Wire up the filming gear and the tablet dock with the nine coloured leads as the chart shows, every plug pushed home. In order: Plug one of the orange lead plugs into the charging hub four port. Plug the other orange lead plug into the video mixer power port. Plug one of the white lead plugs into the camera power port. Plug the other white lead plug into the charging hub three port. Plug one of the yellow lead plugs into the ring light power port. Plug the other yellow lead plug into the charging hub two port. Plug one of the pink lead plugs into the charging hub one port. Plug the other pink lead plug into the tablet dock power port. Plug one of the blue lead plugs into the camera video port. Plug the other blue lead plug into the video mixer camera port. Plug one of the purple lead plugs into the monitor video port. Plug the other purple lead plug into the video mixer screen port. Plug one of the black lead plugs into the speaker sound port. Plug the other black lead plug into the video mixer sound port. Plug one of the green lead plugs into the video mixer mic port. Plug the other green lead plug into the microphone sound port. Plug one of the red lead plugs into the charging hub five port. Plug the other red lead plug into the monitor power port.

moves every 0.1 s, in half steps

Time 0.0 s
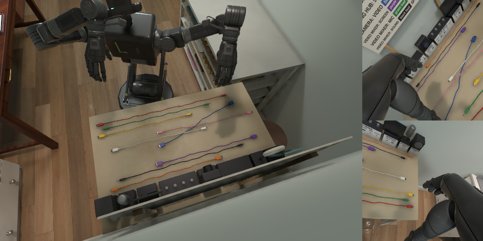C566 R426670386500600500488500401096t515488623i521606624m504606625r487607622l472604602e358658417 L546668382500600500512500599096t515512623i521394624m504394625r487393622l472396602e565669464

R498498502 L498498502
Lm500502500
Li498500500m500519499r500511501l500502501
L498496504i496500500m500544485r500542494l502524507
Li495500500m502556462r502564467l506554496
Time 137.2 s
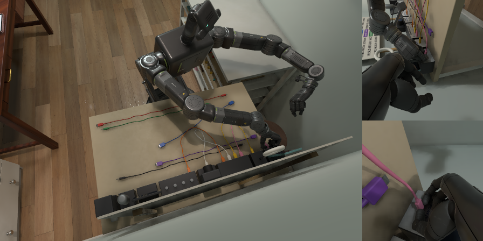C566 R626744319513574434595508529004t520533606i519558607m507545563r490543555l478542550e521702357 L666724362521563425596501528009t515470625i515436626m506456574r490460566l478461560e643705467

R494498508t500497500i500502500
R496498512t500499499
R495496514
R493490516m500500501
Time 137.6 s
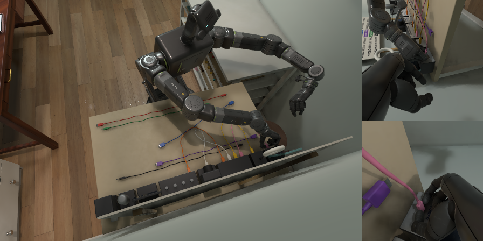C566 R626744321513574434596508528007t520531606i519560607m507545563r490543556l478542550e520701357 L666724362521563425596501528009t515470625i515436626m506456574r490460566l478461560e643705468

R491484514t499500500i499502500m500499505r500499502l500499501
R491478514t498500500m500499506r500498506l500499504
R487470516500502500500m500500506r500498504l501498507
R475462525500506500500m499500506r500498507l501498506
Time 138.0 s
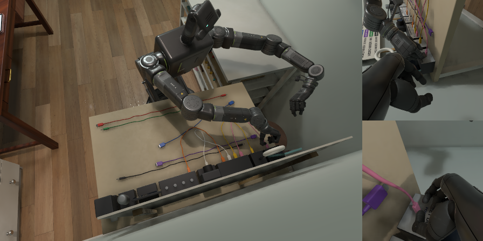C566 R624740323513574434596509528007t518531606i518562607m507544569r490541560l478541554e518699355 L666724362521563425596501528009t515470625i515436626m506456574r490460566l478461560e643705468

R463458535498510500500m499500505l500499502
R445462534496518500500m500500502r500499505l500500502e465458481
R431466529496524500500m500500502r500500502l500500502
R423476517496530500500r500500502
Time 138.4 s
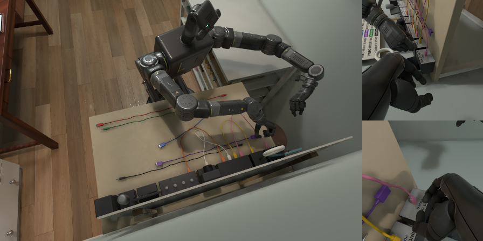C566 R614733330505572431598509516007t518531606i518563607m506544573r490540565l478540558e510690350 L666724362521563425596501528009t515470625i515436626m506456574r490460566l478461560e643705468

R422484507496532500500
R428486501496530500500
R438488502496524500500
R454490504498518500500
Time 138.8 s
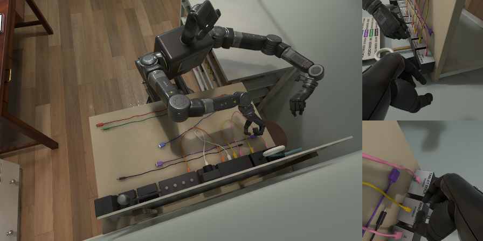C566 R599730331492570429600508496007t518531606i518563607m506543574r490540566l478539559e502686347 L666724362521563425596501528009t515470625i515436626m506456574r490460566l478461560e643705468

R470492505500512500500
hold
hold
hold
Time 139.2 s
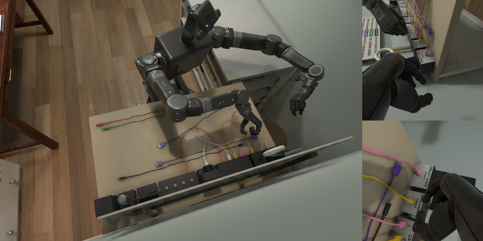C566 R595729331488570430599507491007t518531606i518563607m506543574r490540566l478539559e501685347 L666724362521563425596501528009t515470625i515436626m506456574r490460566l478461560e643705468

Rt500500502i500501503
Rt500493509i498510511
Rt501480517i497526517
Rt500465516i497535513
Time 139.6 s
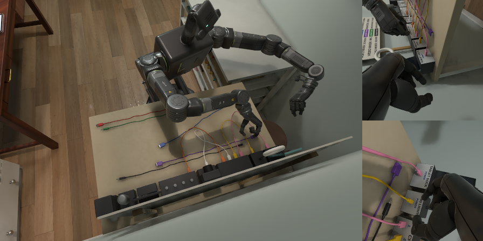C566 R595729331488570430599508491028t519519619i515581623m506543574r490540566l478539559e501685347 L666724362521563425596501528009t515470625i515436626m506456574r490460566l478461560e643705468

Rt498467509i499529506
Rt498476501
Rt497488498i501508499
hold
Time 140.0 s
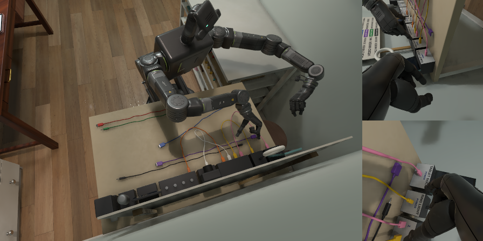C566 R595729331488570430599508491070t516489623i515605624m506543574r490540566l478539559e501685347 L666724362521563425596501528009t515470625i515436626m506456574r490460566l478461560e643705468

hold
hold
R492498500498502500500t500505501i500495501 L494498504500496500500t500504500i500496500
R486498499498504500500t500511501i500490501e500492502 L488498508500490500500t500505500
R478498499498508500500t500512501i500488501 L481500513500482500500
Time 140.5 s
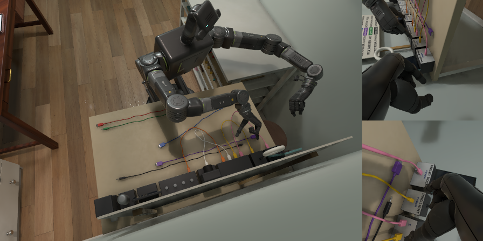C566 R594729331487569429599508489064t515492624i515598626m506543574r490540566l478539559e501684347 L665724363524563426595501531013t515473625i515433626m506456574r490460566l478461560e643705470

R472500499500512500500t500514500 L475500517500476500500
R466504497498514500500t500513500i500491499 L469504521500468498500
R462502496498516500500t500513500i500490499 L465504523500464498500
R458502496498516500500t500514500i500489500 L465502525500462500500
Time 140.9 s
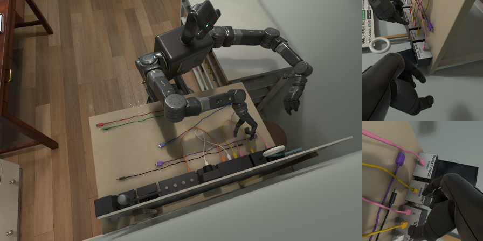C566 R587730331480569430598507479041t515509624i515585625m506543574r490540566l478539559e498683346 L660726367540563433586500551016t515475625i515432626m506456574r490460566l478461560e643705483

R458502496498518500500t500512500i500488500 L465502525500462500500
R460502494498518500500t500510500i500488500 L463504525500462500500
R460500494498518500500t500505500i500493500 L463504525500462500500
R458500494496516500500t500506499i500492499m500500499r500500499 L465504525500462502500
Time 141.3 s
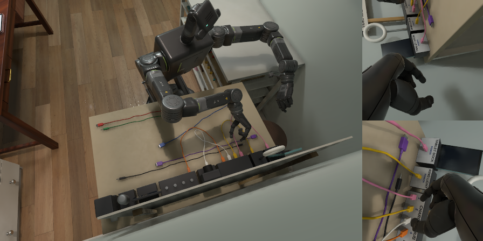C566 R579730329471568432594507467022t515521624i516572625m506543574r490540566l478539559e495683345 L654727373556563447569499572016t515475625i515432626m506456574r490460566l478461560e642702491

R458498496496516500500t500499500i500499500m500500501r500500499e488492498 L465502523498462500500
R460498496498518500500t500502500i500497500m500500501r500501500e492490500 L467504523500460500500
R460498496498518500500t501510498i501490498m500500499r500500499l501500499 L467502523500460500500
R460500496498518500500t500501500i500499500m500501500r500500501l501500500 L467502521498460500500e503496480
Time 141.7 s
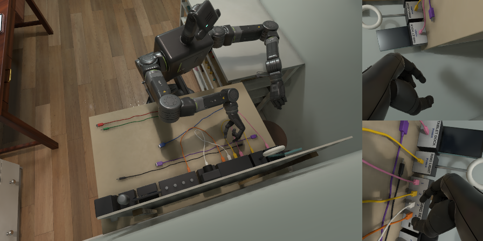C566 R570731329464566435589506456016t515525624i516568625m506543574r490540566l478539559e493682344 L648728378569563464546500589016t515475625i515432626m506456574r490460566l478461560e642702492

R458500494498518500500t500506499i500494499r500500499 L467504521500460500500
R458500494498516500500t499496501i499505501m500500501r500500501 L465502521500460500500
R458500494498516500500 L467502523500460500500
R460500496498518500500 L467502523500462500500
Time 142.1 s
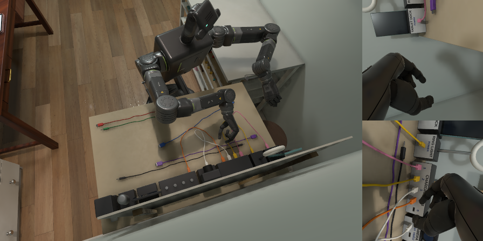C566 R561731327456566439583505445014t515526624i516567625m506544574r490540566l479539559e489682343 L641730383576563485519500598016t515475625i515432626m506456574r490460566l478461560e643702485

R460500496498518502500 L467504521500462500500
R460500494496516502500 L467504521500462500500
R458500494496516500500 L467504521502460500500
R458500496498518500500e488496498 L469506523502460500500e495492432
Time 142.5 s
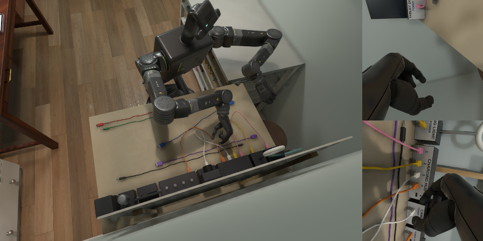C566 R553731326449564443576503435016t515525624i515569625m506544574r490540566l479539559e487682342 L635731389577563506491501600016t515475625i515432626m506456574r490460566l478461560e643702473

R460502496498518500500e490484502 L469506523502462498500
R460504494498516500500e494478506 L469506523502462498500
R460506494498516500500e492474506 L467508521502462500500e485480431
R458506494498518500500e494474508 L467510519502462502500e477426435
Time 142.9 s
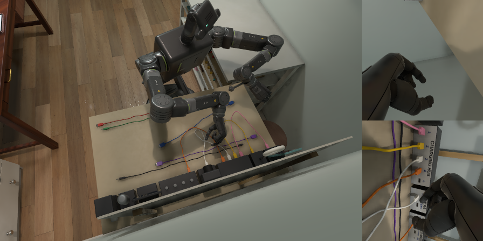C566 R545733325442564449567502426016t515525624i515569625m506544574r490540566l479539559e484678343 L629733394572563528464500593016t515475625i515432626m506456574r490460566l478461560e641699459

R460506496498518500500e496476508 L469508519502462500500e466390439
R464506497498516500500e496476508 L475504521500464500500e460396448
R468504497498512500500e496486504 L479502519500470500500e466426461
R476504499498508500500e494496500 L483502513500478502500e473454469
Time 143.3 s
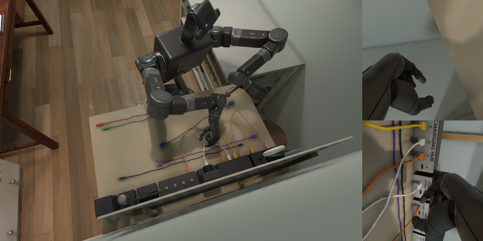C566 R537734325437563455559501419016t515525624i515569625m506544574r490540566l479539559e483673344 L623734399564563545442500581016t515475625i515432626m506456574r490460566l478461560e634679448

R484502499498506500500 L490502508500486500500e481474481
R494498500 L494498504500492500500e492490490
Le496500494
L498498502
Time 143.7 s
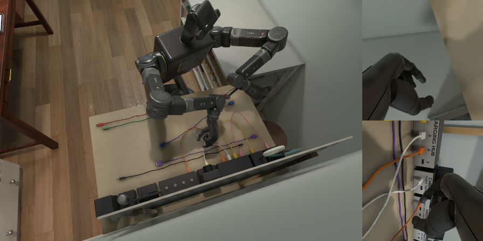C566 R535735324435563456556500417016t515525624i515569625m506544574r490540566l479539559e482673344 L622735400560563550436500577016t515475625i515432626m506456574r490460566l478461560e631676446

hold
hold
hold
B498497498
B490489490
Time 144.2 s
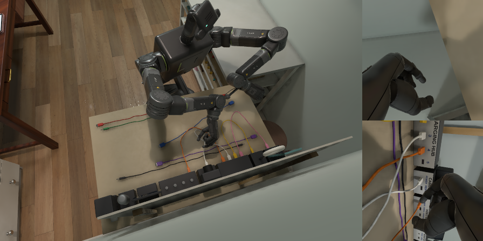C566 R535735324435562456556501417016t515525624i515569625m506544574r490540566l479539559e482673344 L622735400560563549436500577016t515475625i515432626m506456574r490460566l478461560e631676445

B480477479
B470467470
B466462466
B466462466
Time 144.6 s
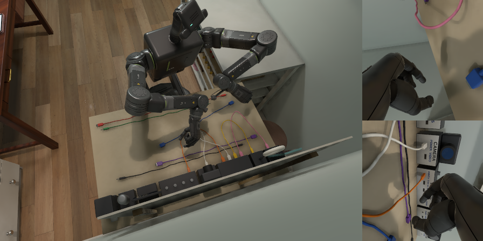C566 R506735325432563462549500413016t515525624i515569625m506544574r490540566l479539559e455673350 L599735394564563544443500582016t515475625i515432626m506456574r490460566l478461560e612676438

B473469472
B482480481
hold
hold
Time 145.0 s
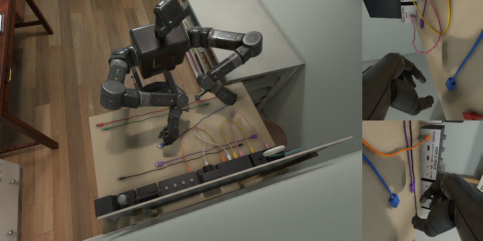C566 R485735327430563466544500410016t515525624i515569625m506544574r490540566l479539559e437673355 L582734391567562541448500585016t515475625i515432626m506456574r490460566l478461560e599676434

hold
hold
hold
hold
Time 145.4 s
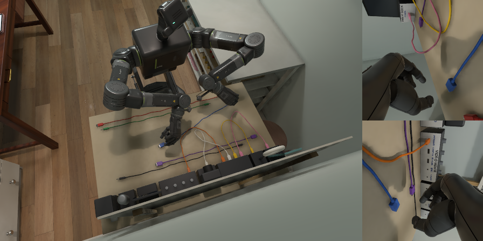C566 R487735327430563466544500410016t515525624i515569625m506544574r490540566l479539559e438673355 L584735391566563541448500585016t515475625i515432626m506456574r490460566l478461560e599676434

hold
hold
hold
R498498502
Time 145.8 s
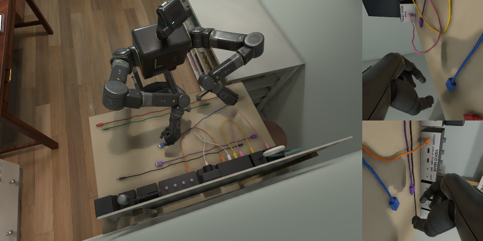C566 R487735327430563466545501410016t515525624i515569625m506544574r490540566l479539559e438673355 L584735391566563541448500585016t515475625i515432626m506456574r490460566l478461560e599676434

R498498502
R498502502 L498502502
R500508502 L498508502e494494496
R500518502 L498518502e488486492
R500528504 L498528502e486488487
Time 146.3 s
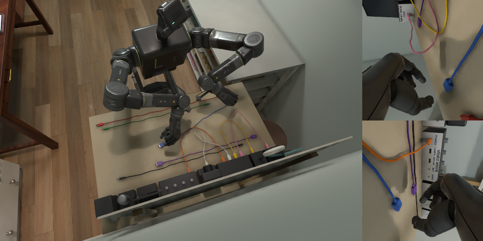C566 R487737327430563466544501410016t515525624i515569625m506544574r490540566l479539559e438675354 L584737391566563541448500585016t515475625i515432626m506456574r490460566l478461560e598675433

R500534506500498498500 L498534502e487490485
R500536506 L498536502500502500500e489500484
R500532502 L498530502e496508488
R500528502 L498528504
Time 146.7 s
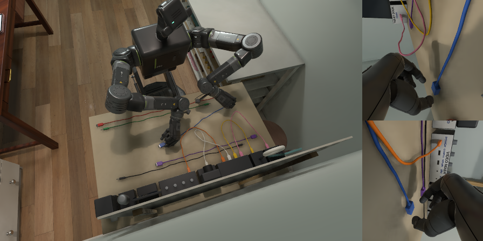C566 R487744328431563465545500411016t515525624i515569625m506544574r490540566l479539559e440678353 L583745391567563540448500586016t515475625i515432626m506456574r490460566l478461560e596675431

R500524502 L498524502
R498516502 L498516502
R498508502 L498508502
R498504502 L498504502
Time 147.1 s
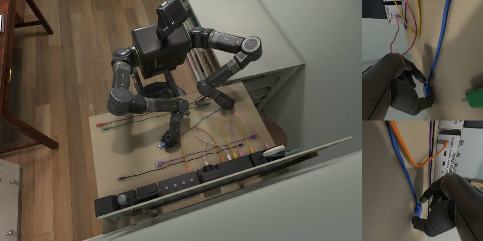C566 R487749328431563465545500411016t515525624i515569625m506544574r490540566l479539559e441681352 L583749391567563540448500586016t515475625i515432626m506456574r490460566l478461560e596677429

hold
Li500499499
hold
Lt501500499
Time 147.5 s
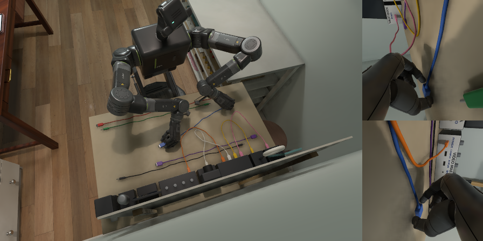C566 R487749328431563465545500411016t515525624i515568625m506544574r490540566l479539559e441681352 L583749391567563540448500586016t514475625i515432625m506456574r490460566l478461560e596677429

Rt500501500 Lt501497499
Rt500505500i500496500 Lt501494500i500503501
Lt501496500
Lt501496500i500504500
Rt500504500i500495500 Lt500496500i500507500
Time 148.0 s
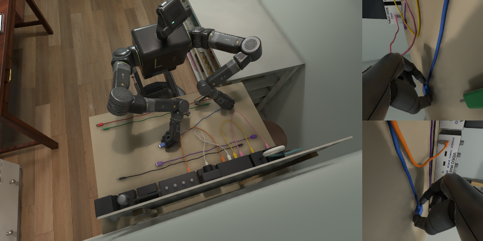C566 R487749328431563465545500411011t515529624i515567625m506543574r490540566l479539559e441681352 L583749391567563540448500586012t515472624i515433626m506456574r490460566l478461560e596677429

Li500507499
Rt500503500i500495500 Lt501496500i501506500
Rt501503500i501494500 Lt501499500i501504499
Rt501501500i501496499 Lt501494498i501508497m500500499r500500499l501500499
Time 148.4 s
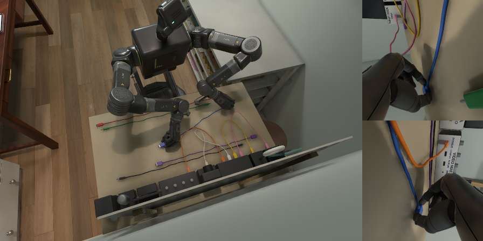C566 R488749328431563465545500411008t515531624i515564626m506543574r490540566l479539559e441681352 L583749391567563540448500586008t515469625i515437626m506456574r490460566l478461560e596677429

Rt501506498i501492497m500500499r500500498l500500499 Lt501489497i502513496m500500497r500500497l501500497
Rt501511497i502488496m500500497r500500497l500500497 Lt501488496i502513496
Rt501513496i502487496 Lt501490497i501510497m500500497r500500497
Rt501511497i502490497m500500497r500500497 Lt502490497i502511497m500500497r500500497l501499497
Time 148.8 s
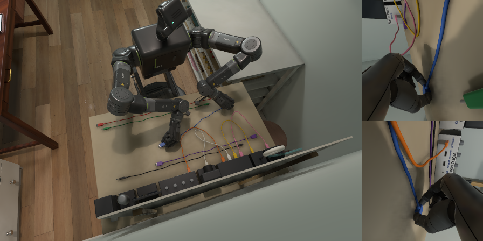C566 R488749328431563465545500411006t515532624i515562625m506544572r490540564l479540557e441681352 L583749391567563540448500586006t515468624i515438625m507456571r490460563l479461557e596677429

Rt501512496i502488496m500500497r500500497l501501498 Lt502489497i502512497m500500497
Rm500500497l501501498 Lt502488496i502513496m500500497r500500497
R498496502m500500497r500500497l500501498 L500496502m500500497r500500497l500500498
R498492502m500500497r500500497l500500498 L500492502m500500497l500500498
